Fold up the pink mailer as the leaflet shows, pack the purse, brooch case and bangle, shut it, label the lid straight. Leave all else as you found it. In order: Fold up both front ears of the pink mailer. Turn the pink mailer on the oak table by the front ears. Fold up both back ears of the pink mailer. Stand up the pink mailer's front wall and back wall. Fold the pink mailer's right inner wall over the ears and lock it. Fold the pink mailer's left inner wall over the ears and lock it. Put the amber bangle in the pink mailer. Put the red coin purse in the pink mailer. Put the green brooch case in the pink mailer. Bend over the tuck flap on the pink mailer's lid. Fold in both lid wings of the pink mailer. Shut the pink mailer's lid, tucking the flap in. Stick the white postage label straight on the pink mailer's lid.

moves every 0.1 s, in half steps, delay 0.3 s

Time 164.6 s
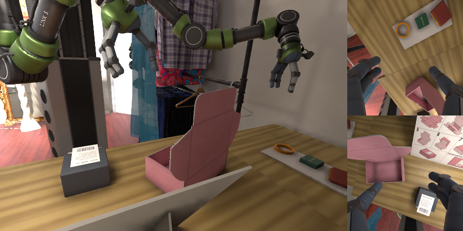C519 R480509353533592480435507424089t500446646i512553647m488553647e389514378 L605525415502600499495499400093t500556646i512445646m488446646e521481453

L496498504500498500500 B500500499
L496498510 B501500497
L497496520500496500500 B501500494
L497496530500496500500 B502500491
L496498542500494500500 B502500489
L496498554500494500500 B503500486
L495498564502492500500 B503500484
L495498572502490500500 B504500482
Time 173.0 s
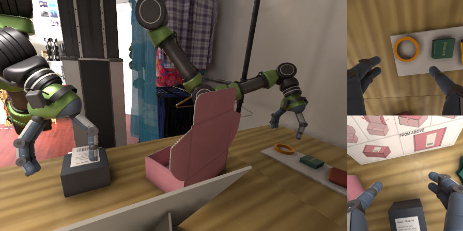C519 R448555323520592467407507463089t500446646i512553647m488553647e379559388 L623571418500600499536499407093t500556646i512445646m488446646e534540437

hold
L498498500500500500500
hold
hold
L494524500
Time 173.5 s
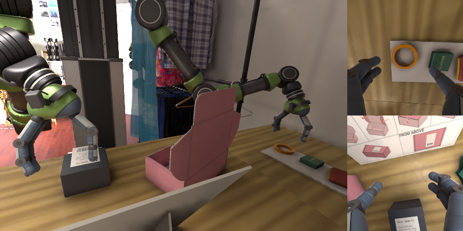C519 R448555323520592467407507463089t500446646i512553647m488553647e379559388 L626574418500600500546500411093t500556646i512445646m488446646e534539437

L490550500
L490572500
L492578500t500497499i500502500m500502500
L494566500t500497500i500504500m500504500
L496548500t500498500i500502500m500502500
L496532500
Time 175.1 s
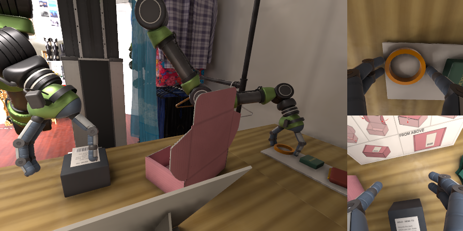C519 R448555323520592467407507463089t500446646i512553647m488553647e379559388 L625591418500600500546500411075t500548646i512455646m488455646e531542437

Lt500493500i500507500m500507500
Lt500489500i500509500m500509500
hold
Lt500489499i500510499m500509499
Lt500490499
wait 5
L498482500
L498466500
L498450500
L492444498498500498500
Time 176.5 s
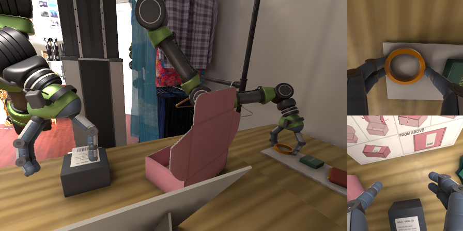C519 R448555323520592467407507463089t500446646i512553647m488553647e379559388 L625591418500600500546500411068t500543645i512458647m488459646e531542437

L456448492490496492500
L413452486477492487500
L379458491469490481500
L364456504463490478500
L363456528461494474500
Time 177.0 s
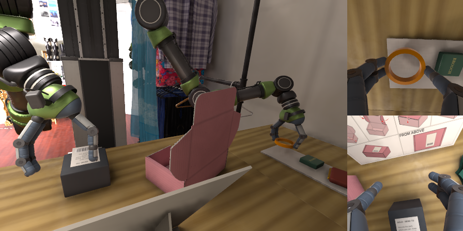C519 R448555323520592467407507463089t500446646i512553647m488553647e379559388 L622583417502600497547497412068t500544645i512458646m488459646e530543437

L366456550461498472500
L373458570469508471500
L377460576477518473500
L374466558491532476500
L369472530503542480500
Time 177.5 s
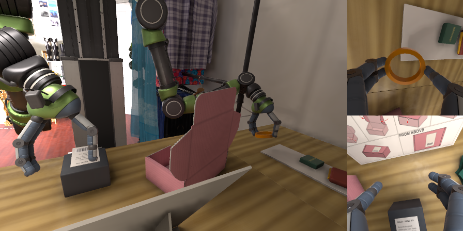C519 R448555323520592467407507463089t500446646i512553647m488553647e379559388 L598575420519595474548468418068t500544645i512458646m488459646e501556441

L368480492515548485500
L368486462522550491500
L371490440526550497500
L377492425526548501500
L380492417526544503500
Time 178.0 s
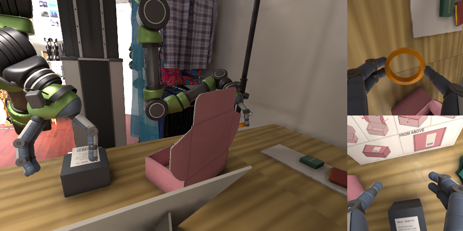C519 R448555323520592467407507463089t500446646i512553647m488553647e379559388 L573569427526591467523461411068t500544645i512458646m488459646e480559440

L382494413526542505500
L384494411524540507500
L386494409522540507500
L390494407522538507500
L390496407522538509500
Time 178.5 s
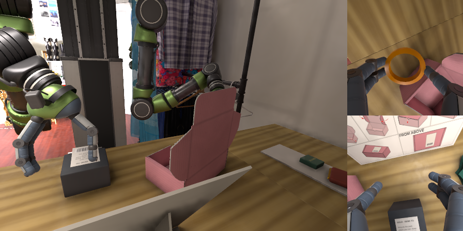C519 R448555323520592467407507463089t500446646i512553647m488553647e379559388 L550568411516596478495478403068t500544645i512458646m488459646e466558438

L390496405520536509500
L390496405521536511500
L390494403521534511500
L396494409519532511500
L421496431512524509500
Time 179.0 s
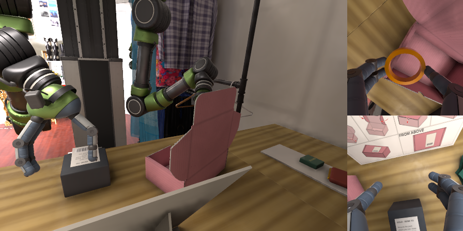C519 R448555323520592467407507463089t500446646i512553647m488553647e379559388 L528567393507599490471493405068t500544645i512458646m488459646e462557445

hold
L479498483502506504500
hold
hold
hold
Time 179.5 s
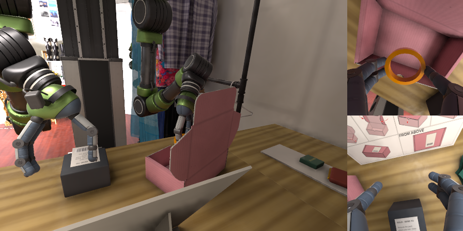C519 R448555323520592467407507463089t500446646i512553647m488553647e379559388 L513566379501600500455500411068t500544645i512458646m488459646e470558446

L508528496
L514558489
L516584489
L514594491
L510598494
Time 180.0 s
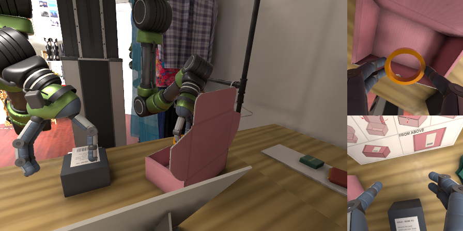C519 R448555323520592467407507463089t500446646i512553647m488553647e379559388 L513568378500600500455500411068t500544645i512458646m488459646e470558446

L506594496
L502574498
L500550500
L500530500
L498520502
